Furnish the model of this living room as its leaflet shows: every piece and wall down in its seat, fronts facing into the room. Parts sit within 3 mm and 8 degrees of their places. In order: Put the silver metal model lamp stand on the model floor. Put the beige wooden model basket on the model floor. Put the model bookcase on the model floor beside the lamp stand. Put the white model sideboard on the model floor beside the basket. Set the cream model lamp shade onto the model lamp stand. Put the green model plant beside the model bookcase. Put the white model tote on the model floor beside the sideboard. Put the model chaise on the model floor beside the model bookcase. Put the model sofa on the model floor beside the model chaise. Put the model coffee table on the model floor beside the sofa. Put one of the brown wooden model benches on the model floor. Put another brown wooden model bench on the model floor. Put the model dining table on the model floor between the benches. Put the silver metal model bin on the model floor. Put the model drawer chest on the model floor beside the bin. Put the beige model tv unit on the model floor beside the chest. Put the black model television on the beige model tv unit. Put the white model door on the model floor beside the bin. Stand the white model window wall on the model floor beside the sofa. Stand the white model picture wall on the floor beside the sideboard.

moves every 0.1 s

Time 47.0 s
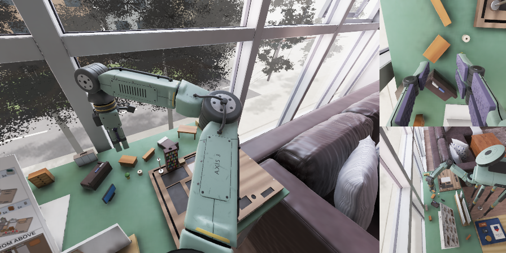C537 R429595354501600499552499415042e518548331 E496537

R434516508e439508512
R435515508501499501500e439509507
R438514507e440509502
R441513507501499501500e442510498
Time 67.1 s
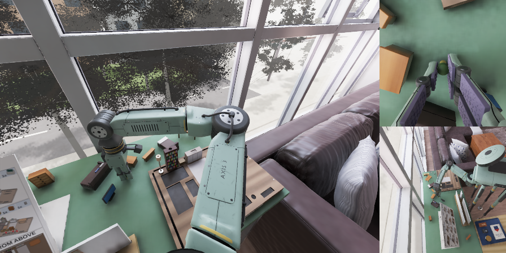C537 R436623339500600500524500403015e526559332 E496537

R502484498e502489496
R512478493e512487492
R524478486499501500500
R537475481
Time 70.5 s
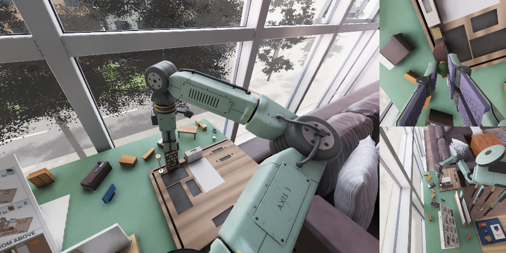C537 R481591349500600500517500401015e559552310 E496537

R500500500500500500508
hold
hold
hold
hold
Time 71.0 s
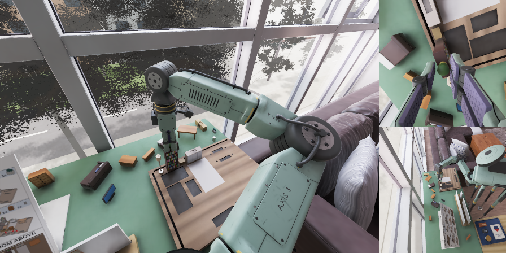C537 R481591349500600500517500401024e559552310 E496537

R500491500
R502482501500501500500
R510476507500506500500
R521479516500512500505e504488490
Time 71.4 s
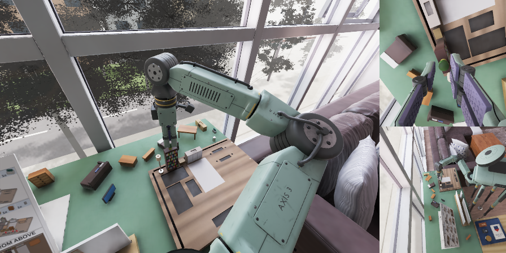C537 R483585350500600500514500401024e559550309 E496537

R534492529500519500500e508493488
R544506540500525500500e510501490
R545518547500527500500e507507496
R541522549500527500500
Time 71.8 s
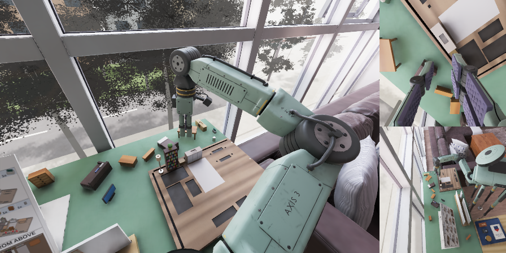C537 R499585365499600499482499402029e562549305 E496537

R539525551501527499500
R538527551501526499500
R538528552501526499500e491511514
R538528551501526500500e488510516
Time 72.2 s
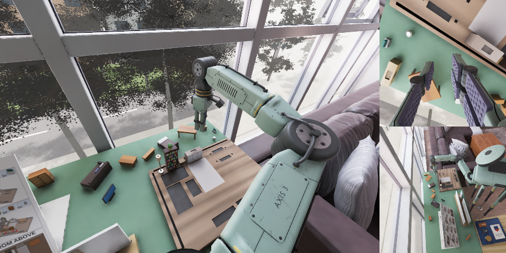C537 R515596386499600499447499415029e560555310 E496537

R536525548502525499500
R534524546502524499500
R530523543501521499500
R525521536501518499500
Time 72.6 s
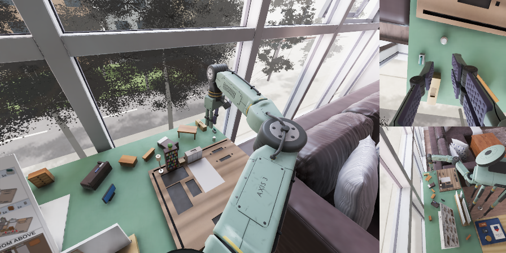C537 R529606405499600499422499438028e552560319 E496537

R518520527501514499500
R513519520502510499500
R506517512502505499500
R502514505
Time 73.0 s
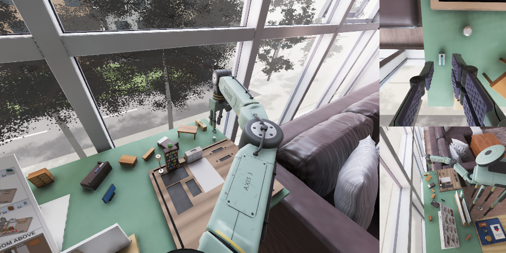C537 R535614413500600500413500451029e546565324 E496537

R500508502
R500503501500500500500
R499500500
hold
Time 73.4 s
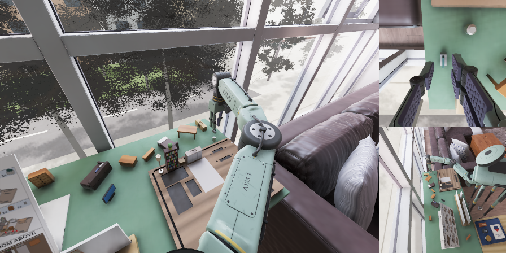C537 R535616414500600500413500451029e546566325 E496537

R499501500
R500506500500499500500e501499499
R499513500
R500517500
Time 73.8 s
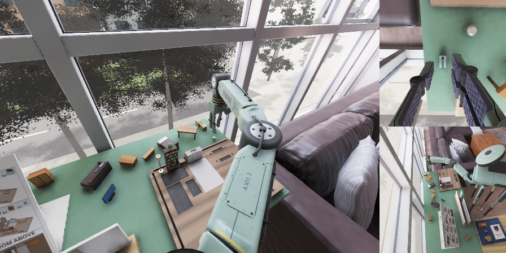C537 R535618414500600500413500450029e546566324 E496537

R499519500
R500515500
R500511500
R501506500
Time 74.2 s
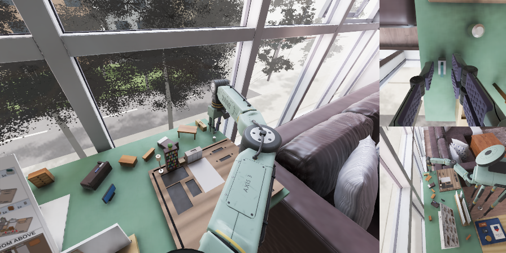C537 R535624414500600500413500450029e547569324 E496537

hold
hold
R500499500500499500472
hold
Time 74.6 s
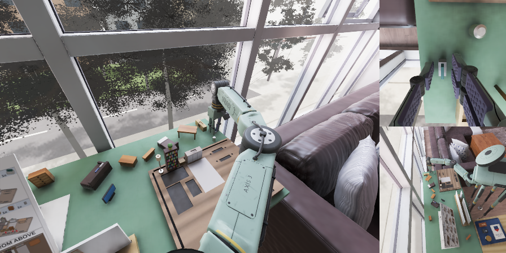C537 R535625414500600500414500450028e547570324 E496537

R499500500500500500500
hold
R500500500
hold
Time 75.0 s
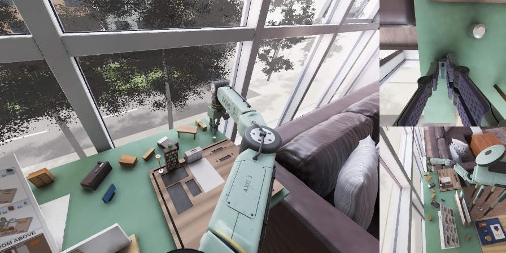C537 R535625414500600500414500450012e547570324 E496537

hold
hold
hold
hold
R500492500
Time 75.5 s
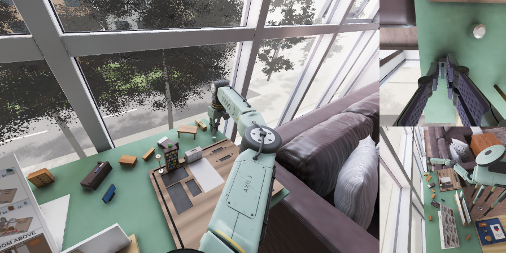C537 R535625414500600500414500450011e547570324 E496537

R500482499
R498470497500497500500
R495465492500493500500e502479495
R488470481500484500500
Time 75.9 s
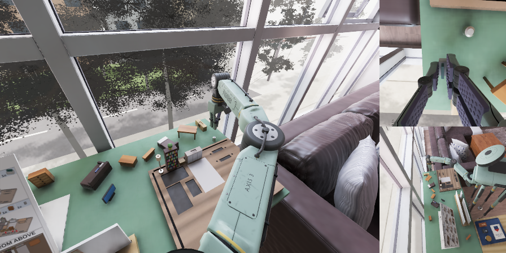C537 R534614412500600500416500446011e547564323 E496537

R483480471500476500500
R480489465499471500500
R479493464499469500500
R478493464499469501500e519495482
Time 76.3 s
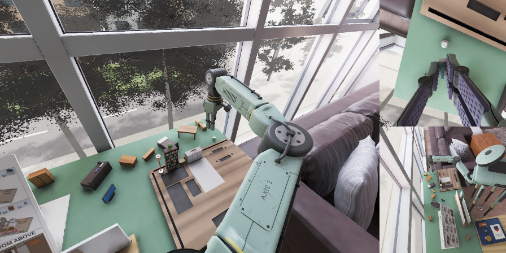C537 R526608399501600501442501419011e557561315 E496537

R478491463499469501500
R479489464499469501500
R478491464499468500500
R478492464499469500500e510498488
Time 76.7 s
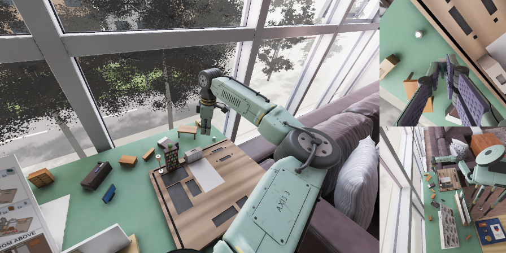C537 R517604384500600501482501402011e564559308 E496537

R478494463499469500500e509498489
R479494465499470501500e508499490
R481495468499473501500
R483496471499476500500
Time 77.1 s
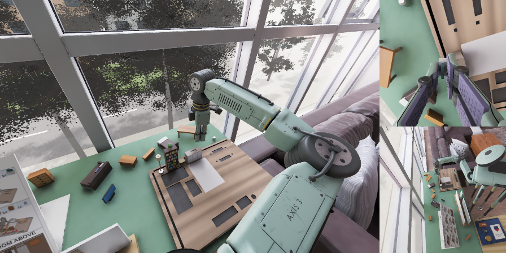C537 R509602370500600501524501403011e568559303 E496537

R485497475499479500500e504495493
R488502481499484500500e502487492
R492507486499488500500e502492494
R495510492499493501500e502502498
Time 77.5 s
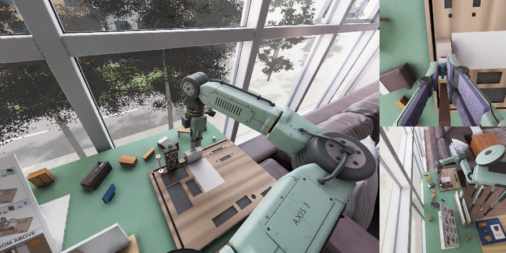C537 R504602361501600500547500412011e569556300 E496537

R498511497e502504499
R500508500e501503500
R500504501
hold
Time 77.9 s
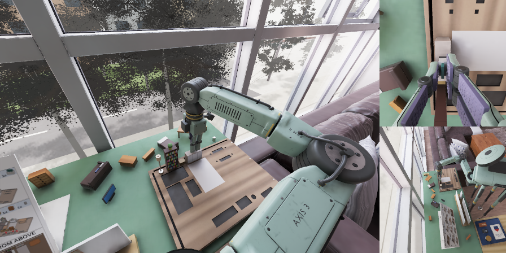C537 R504606360500600500549500413011e570557300 E496537

R500501500
hold
hold
R500502499
R500504499
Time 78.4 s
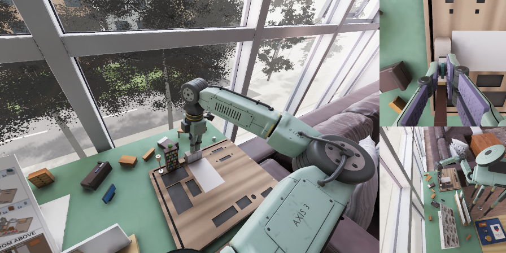C537 R504606360500600500549500413011e570558300 E496537

R501505500
R501504500
R500504500
R500504500
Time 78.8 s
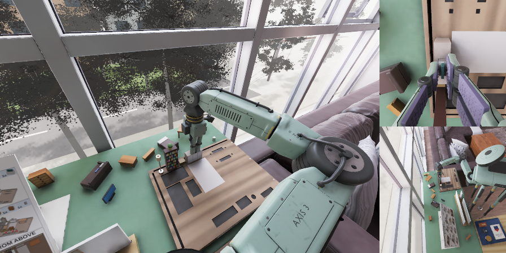C537 R504608360500600500549500413011e570559300 E496537

R500503500
hold
hold
R500501500500500500510
R500501500500500500506
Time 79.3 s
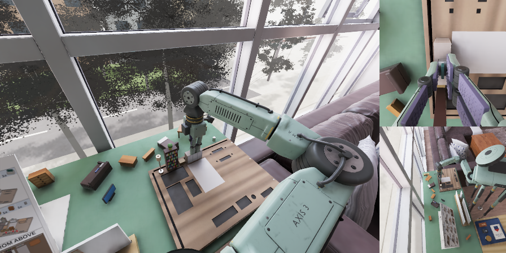C537 R504608360500600500549500413013e570559300 E496537

hold
hold
hold
hold
R500491500
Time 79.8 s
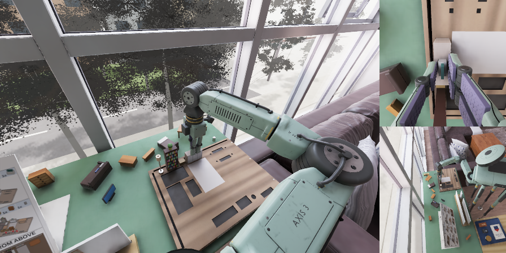C537 R504608360500600500549500413017e570559300 E496537

R499483501
R493476506500498501500
R485477513499495502540e485490515
R472487524498491503540e475495528
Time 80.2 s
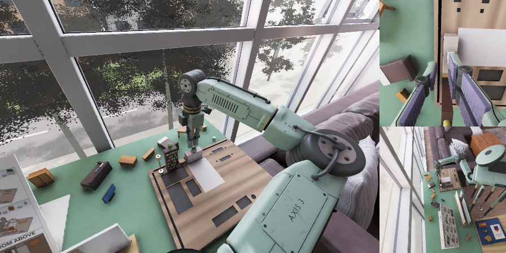C537 R500599364498600499553500415021e567556303 E496537

R461499534497487504540e465502539
R456508537496485504540
R457511536497486504540
R463511531498488504540
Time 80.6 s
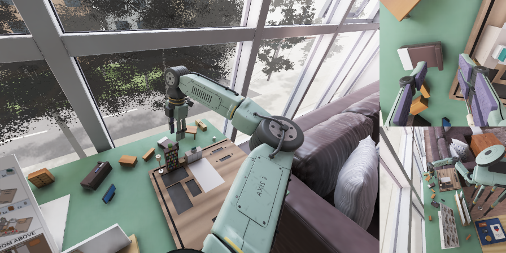C537 R482602378493599492568499427054e551559319 E496537

R469511526498489504540
R479516518499492502540e478509516
R488521511500496501540e489508508
R495519505501499501539
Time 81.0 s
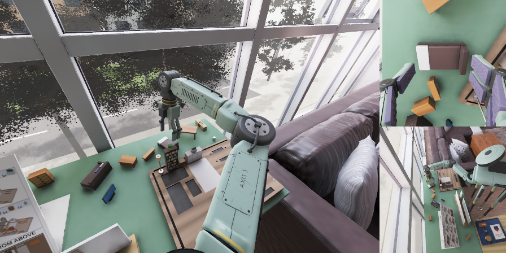C537 R475609385491599489575500434090e541563327 E496537

R499514502
R500507500
R500502499500500500500
hold
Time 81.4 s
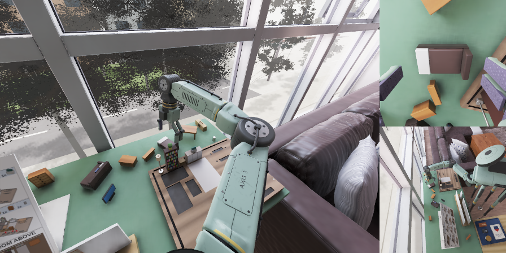C537 R474611385491599490575500434116e542565327 E496537

R500500500
R500501500
R500506500
R501512500500499500500
R501520501
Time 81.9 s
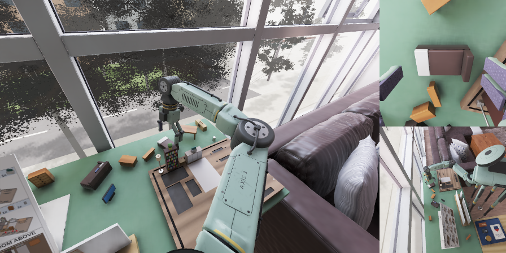C537 R474613385491599490576500435116e542566327 E496537

R500524501
R500524500e503511500
R500520500e502507500
R500514500e501505500
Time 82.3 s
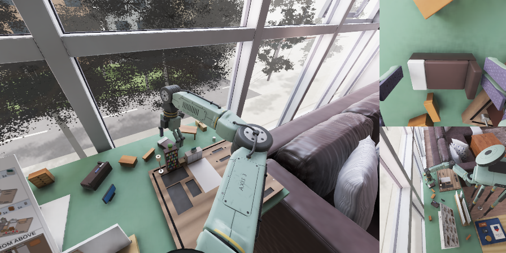C537 R474623385491599490576500435116e543571327 E496537

R500511500e501506500
R500505500e500501500
Re500499500
hold
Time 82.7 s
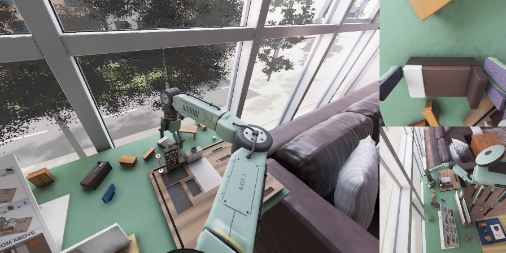C537 R474625385491599490576500435116e543571327 E496537

R500499500500500500473
hold
hold
R500500500
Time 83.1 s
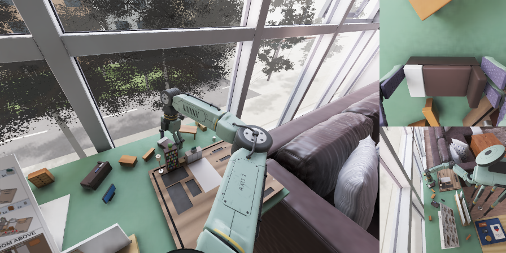C537 R474625385491599490576500435106e543572327 E496537

hold
hold
hold
hold
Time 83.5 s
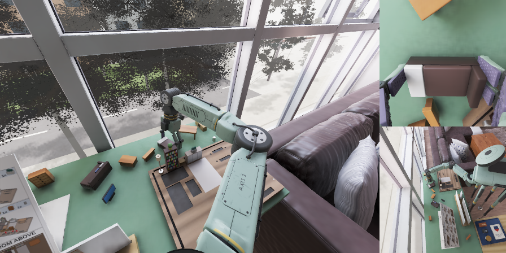C537 R474625385491599490576500435100e543572327 E496537

hold
hold
R500492500
R500481500
R502467499500501500500
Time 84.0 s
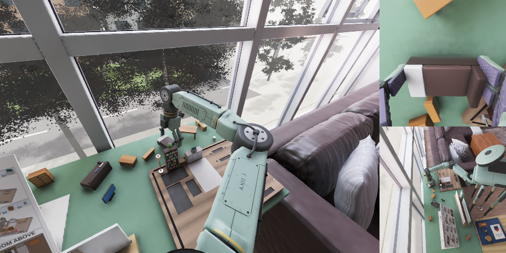C537 R475620385491599490576500435099e543570327 E496537

R505458497500503500500e501478496
R514451492500508500500e510473489
R524450486500515500500e520472481
R536461479499522500500
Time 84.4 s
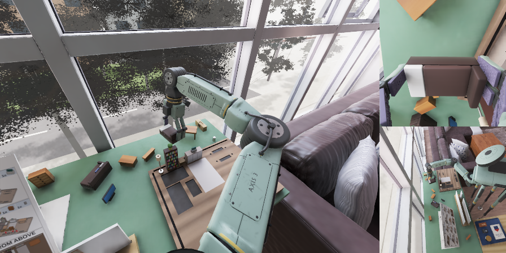C537 R482601381489599492564501424099e547560323 E496537

R543475474499528500500
R544487472499530501500e541492462
R542491472499532500500e539491458
R538493470499532500500e535492457
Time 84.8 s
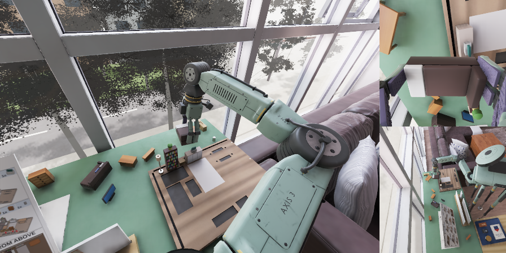C537 R499595370487599497526501403099e563556307 E496537

R535496467499531500500e532492454
R535501458499531500500e533494446
R535505450499530500500e532496439
R531509444499529500500e529499434
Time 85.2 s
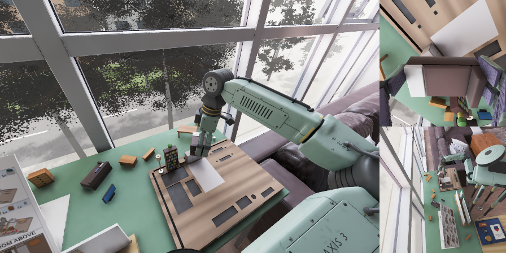C537 R513596352487599503483501402099e577553285 E496537

R525512442499529501500e523499432
R510513446499530501500e514496442
R494512455499530500500e505489458
R471507473499530500500e496487494
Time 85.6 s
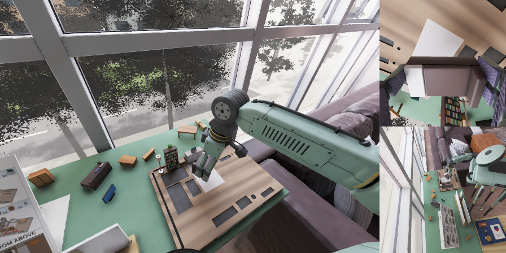C537 R516601332490599509443501418099e583551261 E496537

R452503490499530501500e490488527
R442505503499527501500e484492554
R444510510499523501500e481499562
R454518512500517501500e482508557
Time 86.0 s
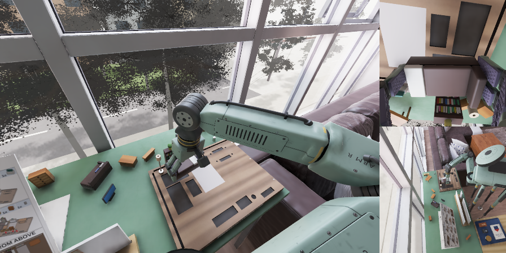C537 R494604333493599511417500444099e578547278 E496537

R467526511501511501500e484509542
R481529507501506501500
R491527503
R497521501
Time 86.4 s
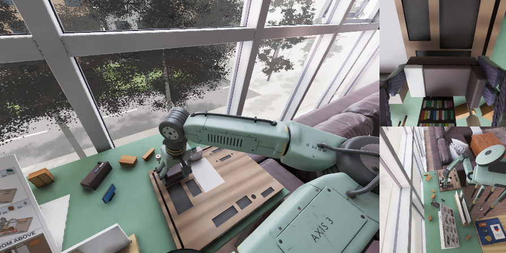C537 R487615335493599512413500451099e573550291 E496537

R499515501
R500509500500500500500
R500504500
hold
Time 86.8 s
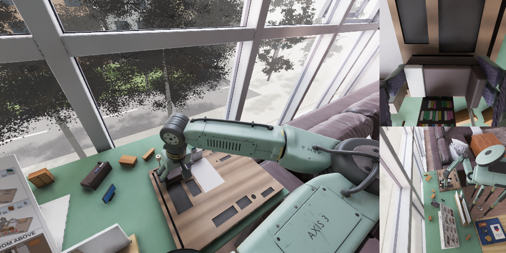C537 R486619335493599512413500451099e573553292 E496537

hold
R500500500
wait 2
R500501500
R500503499500499500500
R500504499
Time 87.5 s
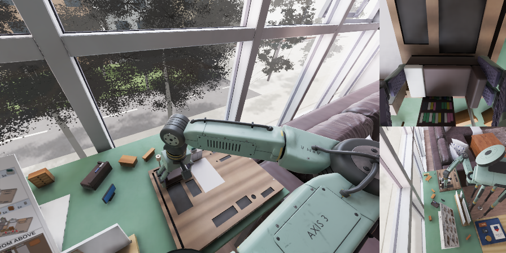C537 R486620335493599512413500450099e573553292 E496537

R500504500
R500504500
R500504500
hold
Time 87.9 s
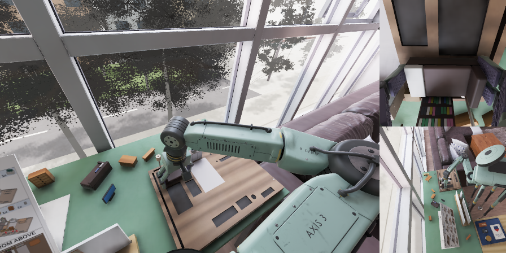C537 R486621335493599512413500450099e574554292 E496537

hold
R500500500500500500510
R500500500500500500505
hold
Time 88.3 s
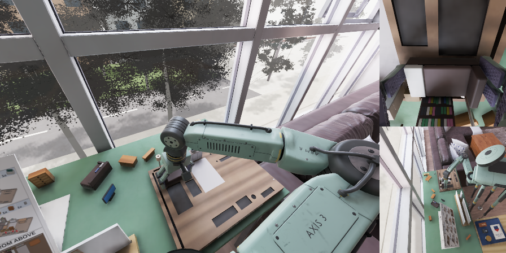C537 R486621335493599512413500450105e573554292 E496537

hold
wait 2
R500491500e499492497
R500479500
R500464500
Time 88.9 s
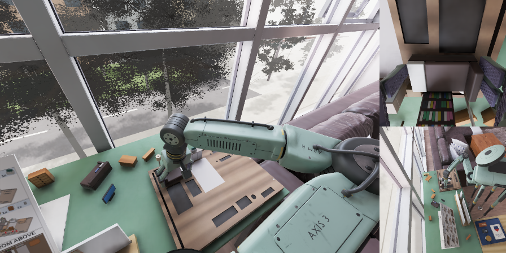C537 R486617335493599512413500450105e573551291 E496537

R498455499500499500467
R492446494499493499500e494496508
R484444488498486499500
R473458482497477498500
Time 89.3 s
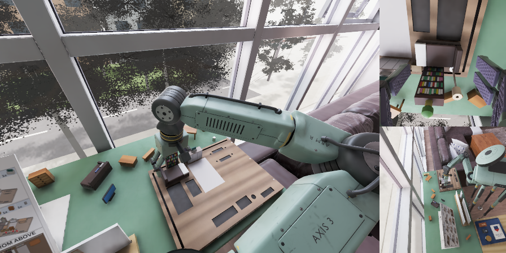C537 R483596333493599510418500442094e571549293 E496537

R465474479497470497500
R460489480497467497500
R459495483498466497500e466496537
R459497487498466497500e462496536
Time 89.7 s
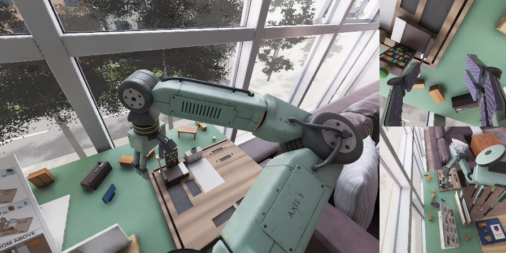C537 R468589325494600504451500413072e559546307 E496537

R459497490498467496500
R459499494499467496500
R458499496500467497500
R459500500500467497500e453502528
